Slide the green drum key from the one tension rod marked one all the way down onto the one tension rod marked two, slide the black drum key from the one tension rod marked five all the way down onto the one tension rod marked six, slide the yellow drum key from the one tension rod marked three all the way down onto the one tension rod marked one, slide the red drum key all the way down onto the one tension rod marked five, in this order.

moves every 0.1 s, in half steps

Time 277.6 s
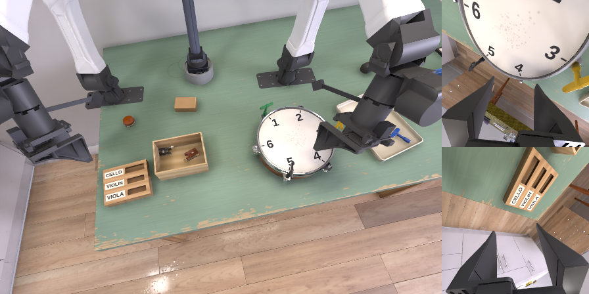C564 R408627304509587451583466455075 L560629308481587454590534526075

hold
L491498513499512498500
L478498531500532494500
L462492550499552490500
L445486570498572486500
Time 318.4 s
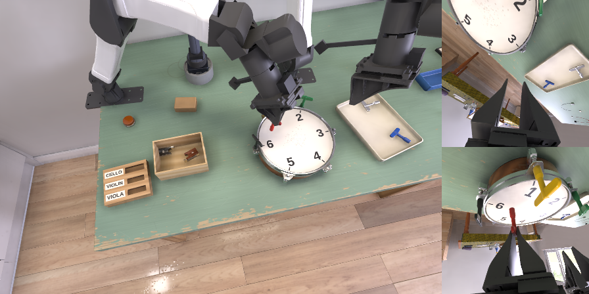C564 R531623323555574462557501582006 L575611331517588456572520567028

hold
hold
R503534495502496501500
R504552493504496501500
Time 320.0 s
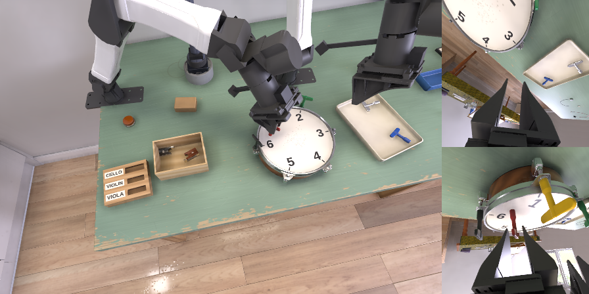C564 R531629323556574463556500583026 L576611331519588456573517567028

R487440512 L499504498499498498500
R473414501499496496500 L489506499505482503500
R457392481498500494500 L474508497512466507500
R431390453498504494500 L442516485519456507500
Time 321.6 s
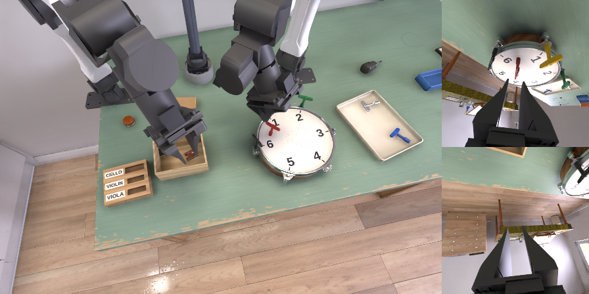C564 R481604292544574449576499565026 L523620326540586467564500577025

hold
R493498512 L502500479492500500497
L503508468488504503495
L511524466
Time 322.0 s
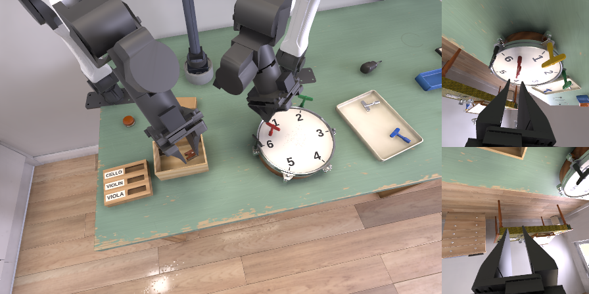C564 R481604292544574449576499565026 L523621325540585465563502578020

L523540471492502500500
L532546482495500497500
L532542489497500497500
L524530489495500497500
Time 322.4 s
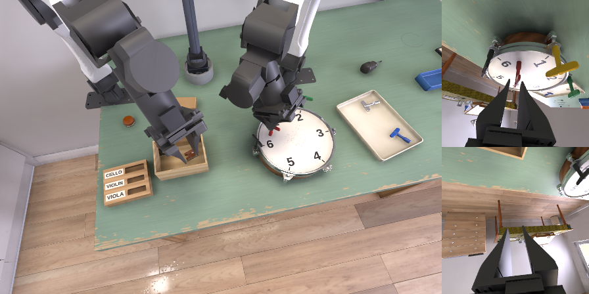C564 R481604292544574450576499565026 L527628324541585467563500578020

L518518489496500499500
hold
L509500489
hold
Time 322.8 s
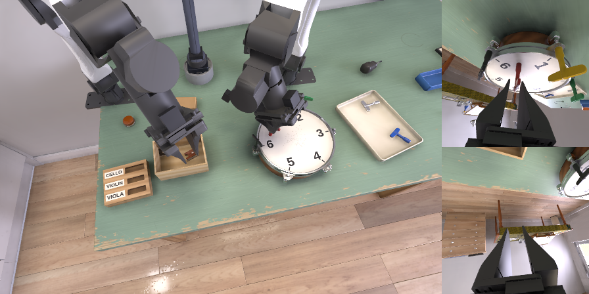C564 R481604292544574450576499565026 L528630323541585466563501578020

L507498496496500499480
hold
hold
hold
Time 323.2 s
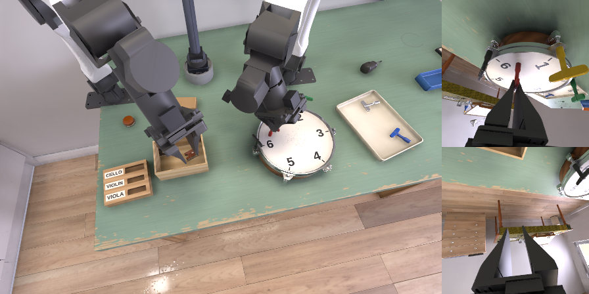C564 R481604292544574450576499565026 L529630323541585466563501578006

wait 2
L509480502499500498500
L511464503501500496500
L506450500499500498500
L502440491494500500500
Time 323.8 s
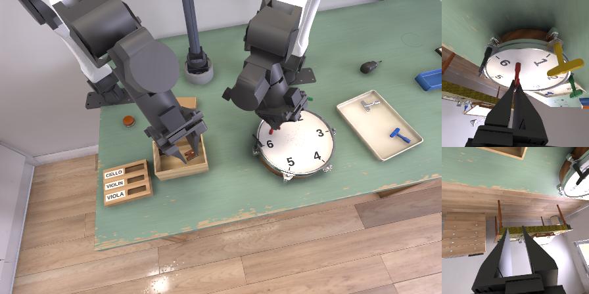C564 R481604292544574450576499565026 L529627323541585466563500578006

L499450490
hold
L506480500
hold
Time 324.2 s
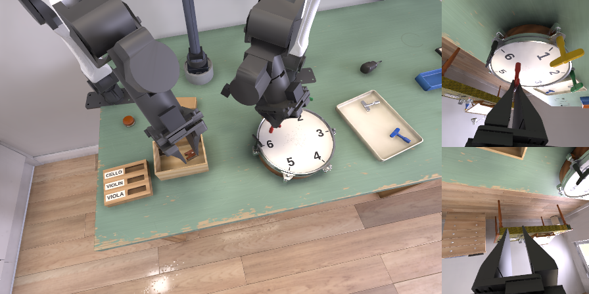C564 R481604292544574450576499565026 L528624322541584465563502578006

L503486497498504499500
L483492484504522505500
L464496469510546512500
L457494450513566517500
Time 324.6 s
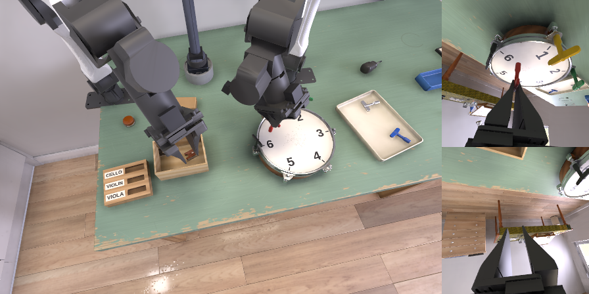C564 R481604292544574450576499565026 L527623321537586465569500572006

L460490432512580520500
L473490418507588517500
L485488411499596513500
L496486399491602507500
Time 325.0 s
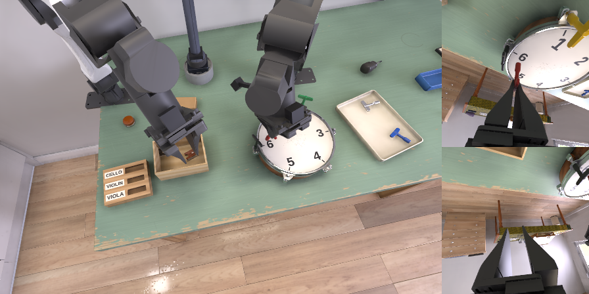C564 R481604292544574450576499565026 L526623312518590460589502545006

L504486391484604502500
L516494387479602498500
L525504391476596494500
L531510404475582493500
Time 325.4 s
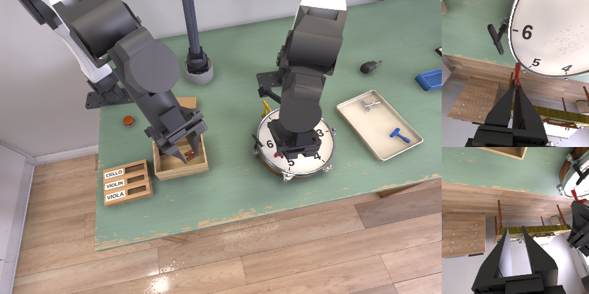C564 R481604292544574450576499565026 L530623300500587451600503507006

L531516420476568490500
L527522440483552490500
L521530463490538493500
L514530477495526495500
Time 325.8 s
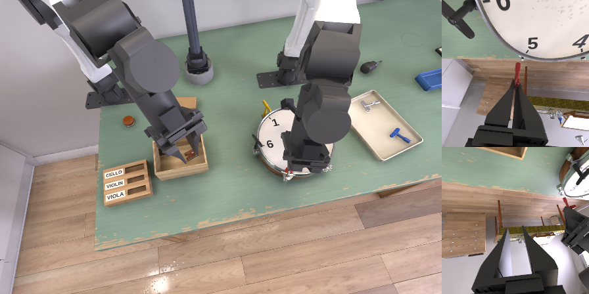C564 R481604292544574450576499565026 L534625292492583445599499485006

L508526485497518497500
hold
L504516491
hold
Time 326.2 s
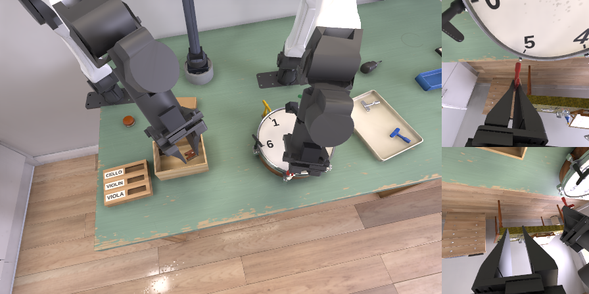C564 R481604292544574450576499565026 L535626291491583444598497480006

hold
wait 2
L503514495500502500500
L504516493498504501500
L504520493
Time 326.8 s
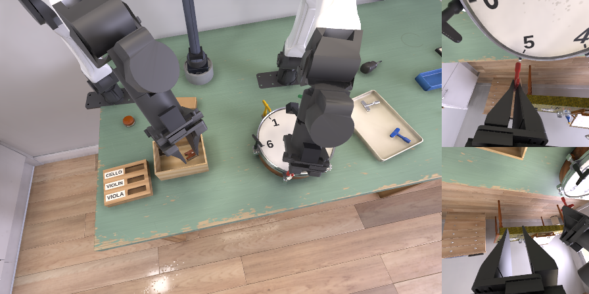C564 R481604292544574450576499565026 L535626291490582444598497479006

L505522495
L505524496
L503524497
L504524501502502501500
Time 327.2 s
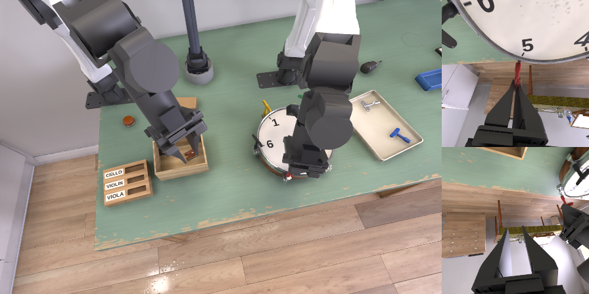C564 R481604292544574450576499565026 L535628291490582444597497478006

L503522503
L501520504
hold
hold
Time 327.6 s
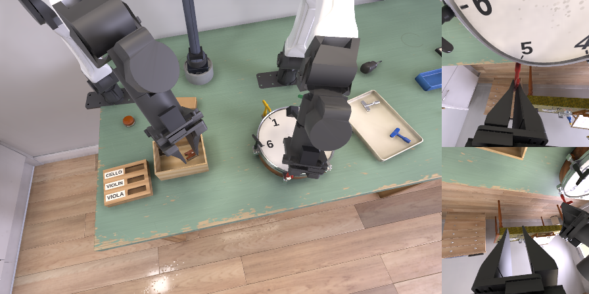C564 R481604292544574450576499565026 L536630291490582444597497478006

hold
L498514499500498500500
L495514497498496499500
L495518497
L498520499499496498500
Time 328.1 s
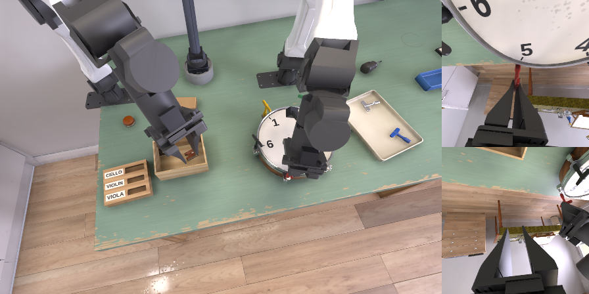C564 R481604292544574450576499565026 L535630291490582444598497478006

hold
L498516499
hold
L498514499499498498500
L498514499499498498520
hold
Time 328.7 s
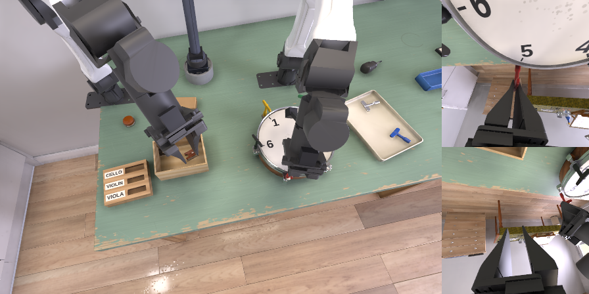C564 R481604292544574450576499565026 L535631291491582443598497479014

hold
L498512499
L496508501
L495488512504504501500
L494462524507506502516
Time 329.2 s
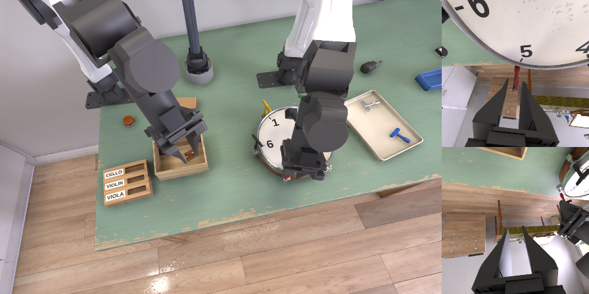C564 R481604292544574450576499565026 L535631291491582443598496479026

L510434535505506503500
L528404540500502506516
L556396551493496506500
L581406564491488507500
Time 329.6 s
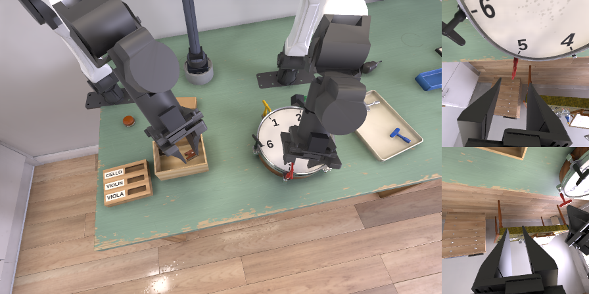C564 R481604292544574450576499565026 L539621295490581443598498480050

L582430570493484504500
L567456566497486503500
L538486554
L515506539507498502500
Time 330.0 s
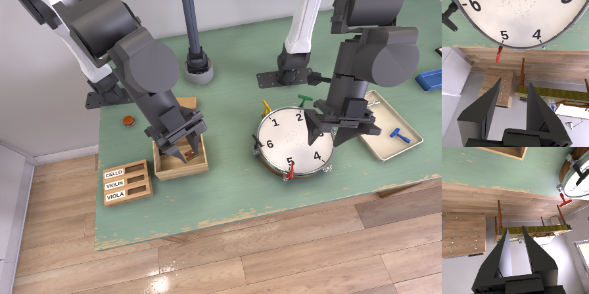C564 R481604292544574450576499565026 L550611302494577437599498489050

hold
hold
hold
hold
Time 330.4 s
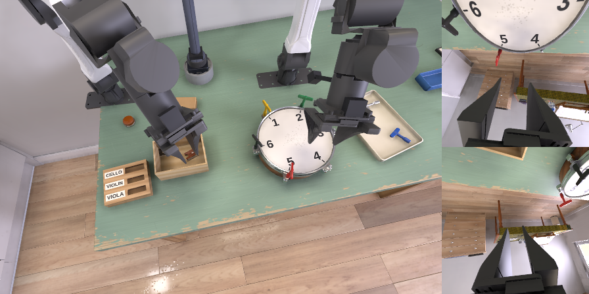C564 R481604292544574450576499565026 L550612303494578438599499489050

hold
hold
hold
hold
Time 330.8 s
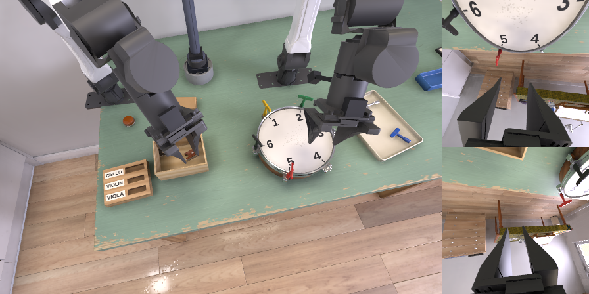C564 R481604292544574450576499565026 L550612303494578438599499489050

hold
hold
hold
hold
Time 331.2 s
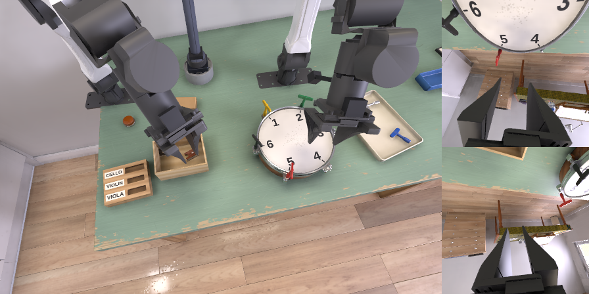C564 R481604292544574450576499565026 L550612303494578438599499489050

done
